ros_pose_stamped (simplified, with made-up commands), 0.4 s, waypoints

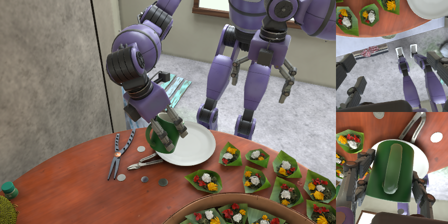R 668 -59 861, -25 30 -92, -48 -86 -15, 76. L 468 141 941, 0 0 -100, 0 -100 0, 128. Camera 1179 188 1403, -70 -33 -64, -43 90 1
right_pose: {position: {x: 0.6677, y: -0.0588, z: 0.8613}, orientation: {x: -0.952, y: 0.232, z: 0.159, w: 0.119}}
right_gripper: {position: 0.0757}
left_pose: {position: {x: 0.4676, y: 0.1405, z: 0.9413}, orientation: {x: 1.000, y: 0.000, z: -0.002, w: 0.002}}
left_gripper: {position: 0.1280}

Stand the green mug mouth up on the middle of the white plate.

right_pose: {position: {x: 0.6194, y: -0.0385, z: 0.8482}, orientation: {x: -0.903, y: 0.291, z: 0.289, w: 0.131}}
right_gripper: {position: 0.0623}
left_pose: {position: {x: 0.4673, y: 0.1406, z: 0.9414}, orientation: {x: 1.000, y: 0.000, z: -0.001, w: 0.002}}
